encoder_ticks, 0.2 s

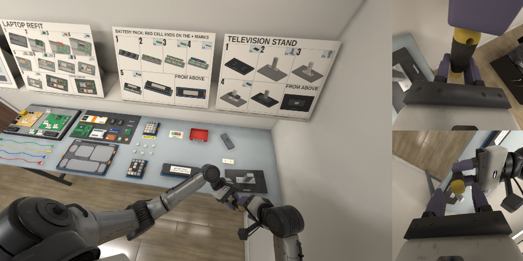R joints 16 15 -33 114 41 -98 52, 406 -50 254, 4 42 -91, 8 90 42, 55. L joints 6 2 -18 89 64 -81 99, 409 -11 176, -8 -88 -47, -100 9 -1, 32. Torso joints 574. Base. Head 40 56. Camera 215 46 912, 43 36 -83, 64 -77 0
2227,2220,1667,3346,2510,934,2641,55,2118,2071,1848,3063,2782,1125,3180,32,574,0,0,2048,2503,2684

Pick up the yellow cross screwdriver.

2216,2210,1649,3307,2485,976,2625,45,2118,2071,1848,3062,2782,1125,3180,0,574,0,0,2048,2502,2684
